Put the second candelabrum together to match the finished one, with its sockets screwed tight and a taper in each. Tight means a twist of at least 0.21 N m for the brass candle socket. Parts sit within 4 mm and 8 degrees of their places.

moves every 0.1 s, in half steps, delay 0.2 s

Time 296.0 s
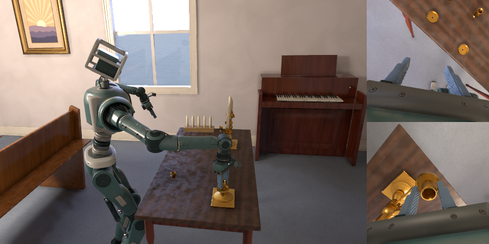C520 R542683537500600500455500411039e467627542 L440674771539591514533500406073e346613777

R500500500500392500500
R500500497501392501500
R500500497501390501500
R500500500501390501500
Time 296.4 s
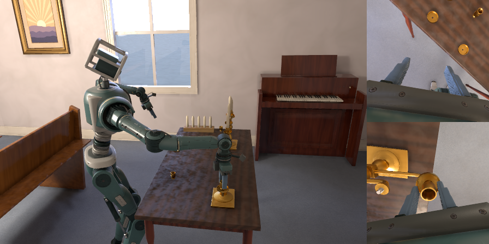C520 R542683537500600500535500406039e467626542 L440674771539591514533500406073e346613777

R500500500503390500500
R500500500503390500500
R500500500500392500500
R501500501500392500500
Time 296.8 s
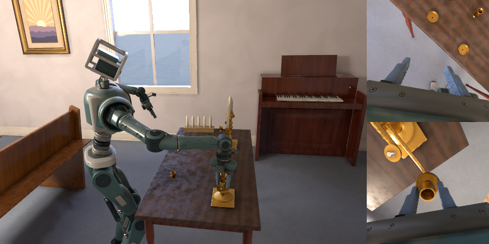C520 R542683537500600500596500473039e467626542 L440674771539591514533500406073e346613777

R500500500501394501500
R500500500501412501500
R500500500500434500500
R500500500500444500500
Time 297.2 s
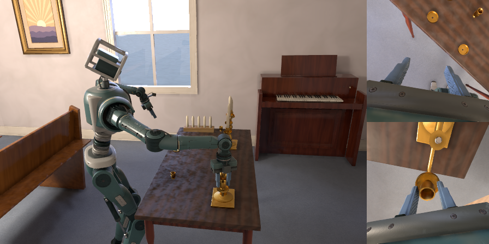C520 R542683537500600500593500537039e467626542 L440674771539591514533500406073e346613777

R500500500501450501500
R500500500501468501500
hold
hold
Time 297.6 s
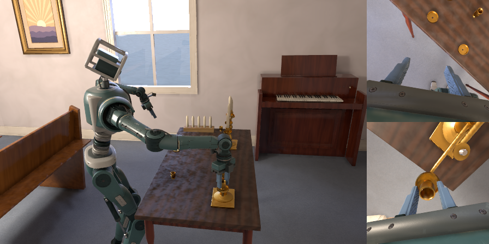C520 R542683537500600500574500567039e468626542 L440674771539591514533500406073e346613777

R500500500500502500461
hold
hold
hold
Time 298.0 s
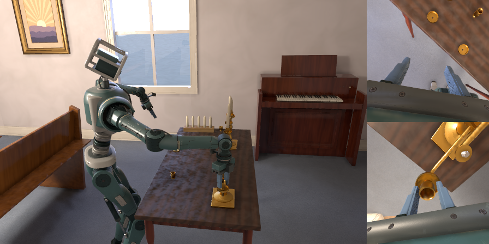C520 R542683537500600500574500567030e468626542 L440674771540591514533500406073e346613777

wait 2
R501500501500504500500
R501500501499526499500
R501500501499554499500
R501500501499582499500
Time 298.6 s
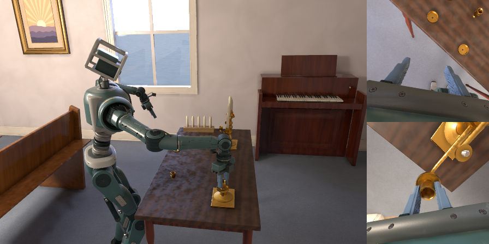C520 R542683537500600500577500564029e467626542 L440674771540591514533500406073e346613777

R501500501497600500500
R501500501497608500500
R501500501497610500500
R501500501497610500500
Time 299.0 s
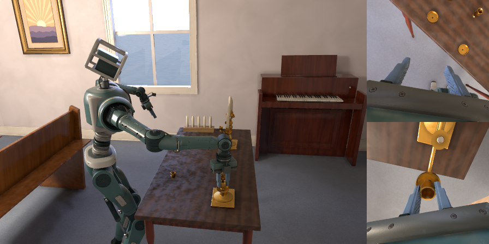C520 R542683537500600501600500495029e467626542 L440674771540591514533500406073e346613777

R501500501497610500500
R501500501497610500500
R503500503497610500500
R503500503496610501500
